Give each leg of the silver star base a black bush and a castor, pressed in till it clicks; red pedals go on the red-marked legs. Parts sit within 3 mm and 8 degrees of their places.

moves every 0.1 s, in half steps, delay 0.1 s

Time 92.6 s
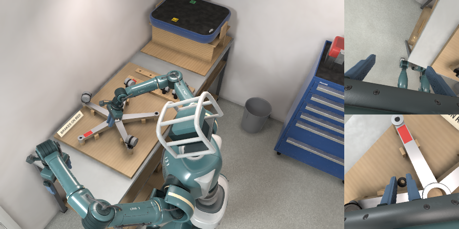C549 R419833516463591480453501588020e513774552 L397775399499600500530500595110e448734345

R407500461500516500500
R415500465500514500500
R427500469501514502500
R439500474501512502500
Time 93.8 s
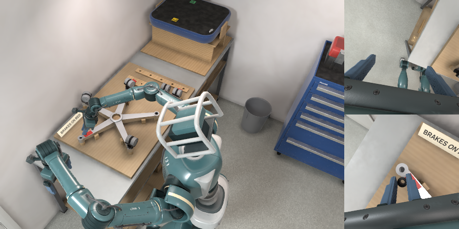C549 R389833503460591488471500596020e483775529 L397775399499600500531500595110e448734345

R491502497
R479504494
R472506492
R470508493
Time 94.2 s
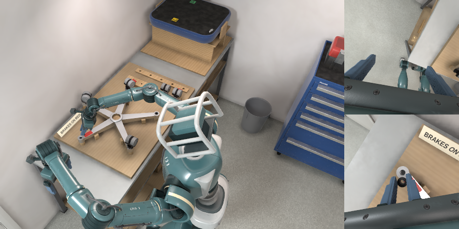C549 R386833502460591488471500596020e481775527 L397775399499600500530500595110e448734345

R477512495
R484514497
R491518499
R497522499
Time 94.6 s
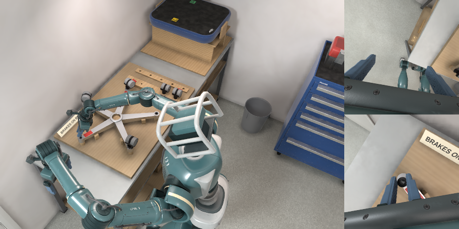C549 R381836501460591488471500596020e477778522 L397775399499600500530500595110e448734345

R500528500
R500530500
R500526500
R500516500
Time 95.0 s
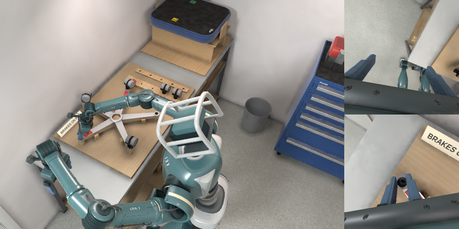C549 R381842501460591488471500596020e477780520 L397775399499600500531500595110e448734345

R500508500
hold
hold
R500500500500500500513
hold
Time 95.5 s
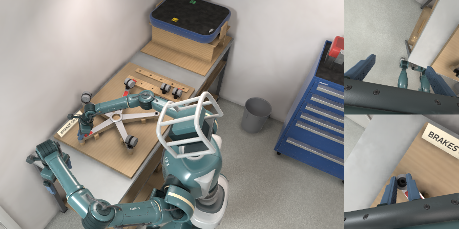C549 R381843501460591488471500596020e477782520 L397775399499600500530500595110e448734345

hold
hold
R500496500500500500538
R501484502
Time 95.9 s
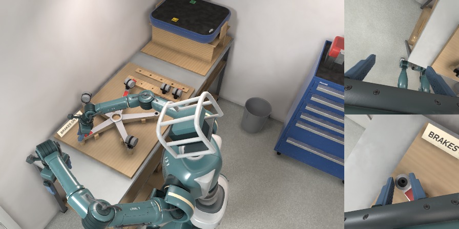C549 R381843501460591488471500596033e477782520 L397775399499600500530500595110e448734345

R503472503500498500500
R511462509499494498500
R525458519501492496500
R541462535503490495500
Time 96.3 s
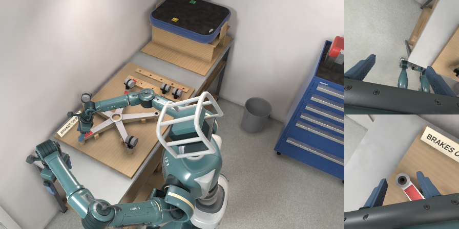C549 R382838502460591487469500595069e478779522 L397775399499600500530500595110e448734345

R558474550503488495500
R570486561503486495500
R577496568502486493500e563488564
R580500571502486493500e563490559
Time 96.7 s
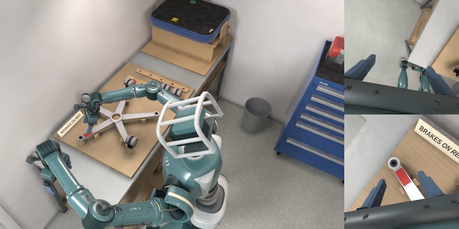C549 R394832512465592486461500592071e487775534 L397775399499600500531500595110e448734345

R580500571502486493500
R582502570504486492500
R582502570504484492500
R582500570504484492500
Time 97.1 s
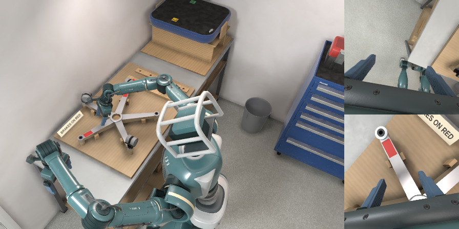C549 R410832526471594484452500588071e501774545 L397775399499600500531500595110e448734345

R580500571504486492500
R580500571504486494500
R580502571504486494500
R580502571504486494500
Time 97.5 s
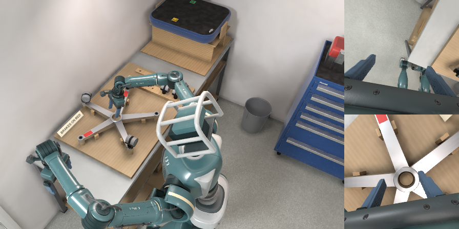C549 R428832541477596484443500582071e515774553 L397775399499600500530500595110e448734345

R580502571504486492500
R582502570504486492500
R582502572504486494500
R580500573504484494500
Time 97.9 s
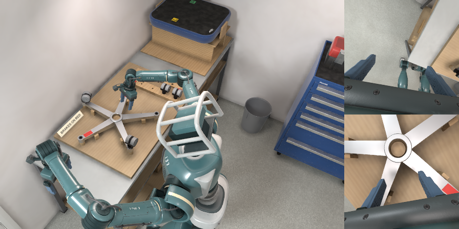C549 R445832556483597485435500576071e529774557 L397775399499600500530500595110e448734345

R580500571504484494500
R580500571504486494500
R580502573507486496500
R580502573507486496500
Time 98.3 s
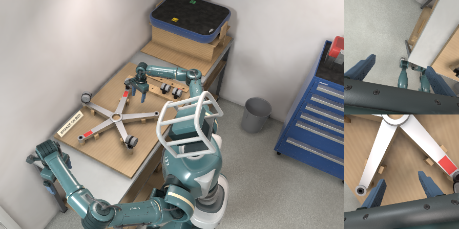C549 R462833571488598486427500568071e540775558 L397775399499600500530500595110e448734345

R580500571506486494500
R580500571506486494500
R578500571505486496500
R575500568505486496500
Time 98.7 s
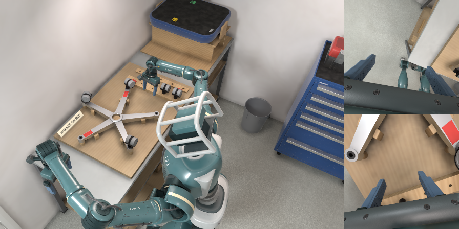C549 R479833587493599490420500560071e549775558 L397775399499600500530500595110e448734345

R568500562505488496500
R559502552505490496500
R550502545506490498500
R540500538506492498500
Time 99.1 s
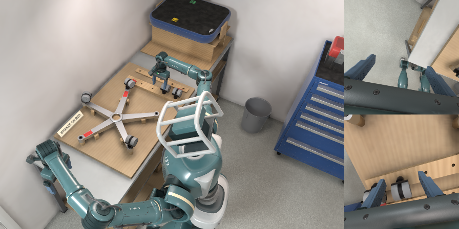C549 R493833600496600492415500553071e554775557 L397775399499600500530500595110e448734345

R531500530504494499500
R521500520
R515500514502498499500
R509500508
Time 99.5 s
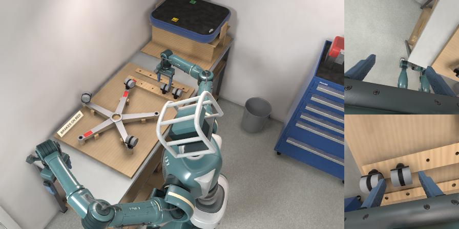C549 R500833606497600495413500549071e556776557 L397775399499600500530500595110e448734345

hold
hold
hold
R499512498
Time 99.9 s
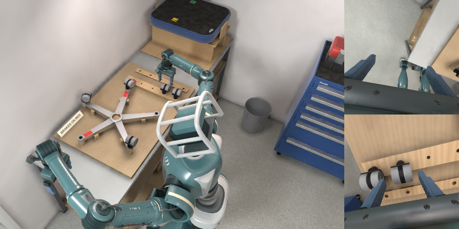C549 R501833607497600495412500548071e556776557 L397775399499600500530500595110e448734345

R501524497
R503538497
R502544499
R500544500
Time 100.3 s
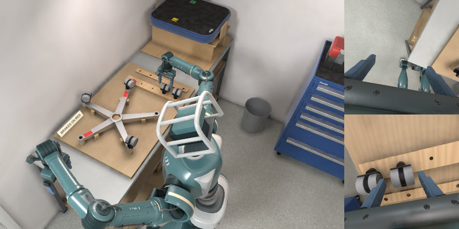C549 R502839607497600495412500548071e557776557 L397775399499600500531500595110e448734345

R500540500
R500532500
R500524500
R500518500
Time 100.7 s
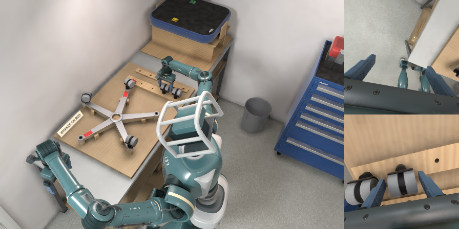C549 R502846607497600495412500548071e555777557 L397775399499600500531500595110e448734345

R499512498
hold
R500502500
hold
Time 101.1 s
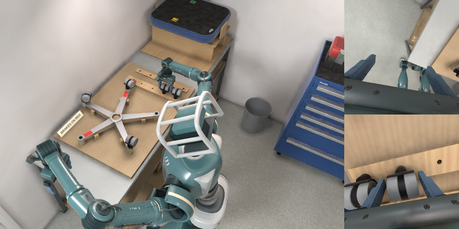C549 R502848607497600495412500548071e555778557 L397775399499600500531500595110e448734345

R500500500499500498460
R498500501499500498460
R498500501500500500460
R500500500500500500460
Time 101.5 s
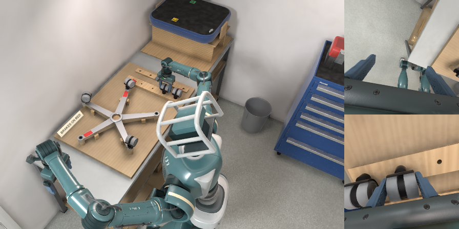C549 R502848607498600495412500548055e554778557 L397775399499600500530500595110e448734345

R502500499500500500490
R502500499500500500490
R502500499500500500490
hold
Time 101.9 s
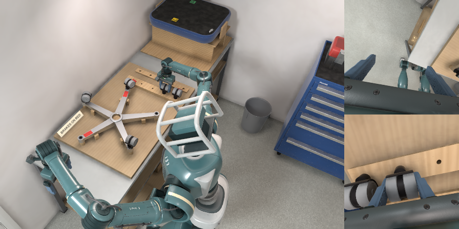C549 R501848607497600495412500548052e554778557 L397775399499600500530500595110e448734345

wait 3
R502486499
R502470499
R501452497
R501444496
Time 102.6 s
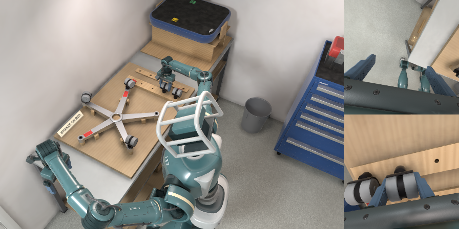C549 R501845607497600495412500548052e555777557 L397775399499600500530500595110e448734345

R498438486
R495438472502498499500
R490448451
R487462435501500497500
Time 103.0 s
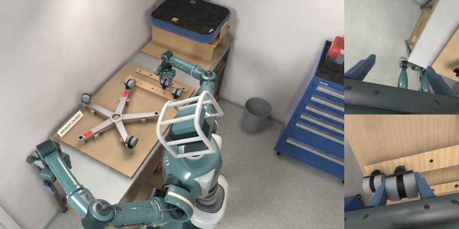C549 R501832602498600496412500547052e559776556 L397775399499600500531500595110e448734345

R484478419501500497500
R483490409
R483498402502500499500
R481500403
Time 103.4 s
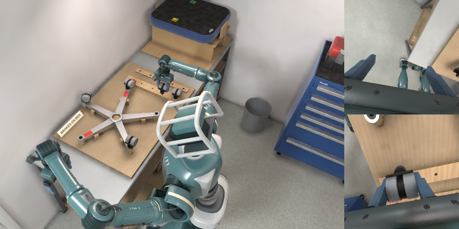C549 R498828585499600498412500547052e565775555 L397775399499600500530500595110e448734345

R482500411499498498500
R485500421499498498500
R486500431
R488500439500500500500
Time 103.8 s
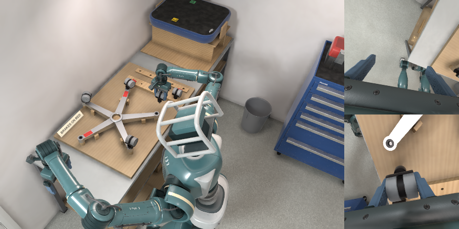C549 R494828567500600499412500547052e568775554 L397775399499600500530500595110e448734345

R490500451500500500500
R492500463
R494500475
R496500482
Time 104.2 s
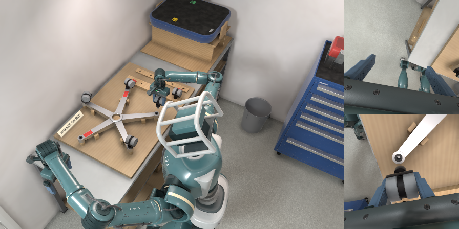C549 R492828557500600499412500547052e567775554 L397775399499600500531500595110e448734345

R499498490
R499498496502500499500
R500500500
hold
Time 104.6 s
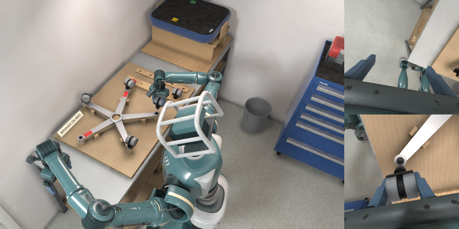C549 R492828556500600500412500547052e567775554 L397775399499600500531500595110e448734345

hold
hold
R496502495
R492506488
R492510488
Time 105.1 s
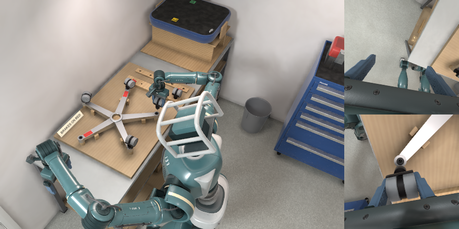C549 R491829555500600500412500547052e567775554 L397775399499600500530500595110e448734345

R495514491
R498518494
R499520498
R500520500
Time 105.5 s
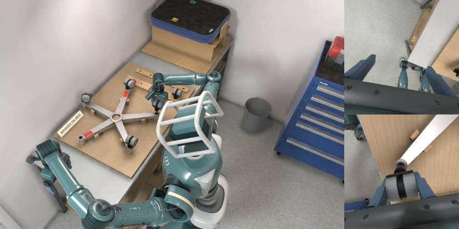C549 R491832553500600500412500547052e566775555 L397775399499600500530500595110e448734345

R500520500
R500518500
R500512500
R500506500
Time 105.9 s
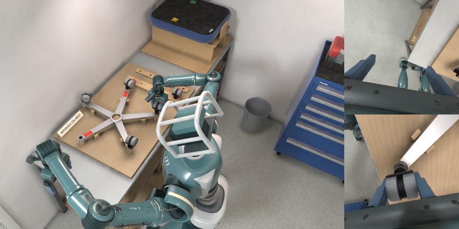C549 R490836553500600500412500547052e565775555 L397775399499600500530500595110e448734345

hold
hold
hold
R500506500498500501500
R500512500499500503500
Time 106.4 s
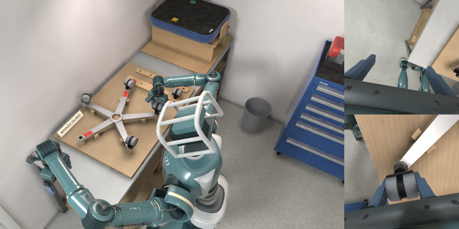C549 R490837553500600500412500547052e565775555 L397775399499600500531500595110e448734345

R503518501499500504500
R503520501499500504500
R503522501497500503500
R503528501496500501500
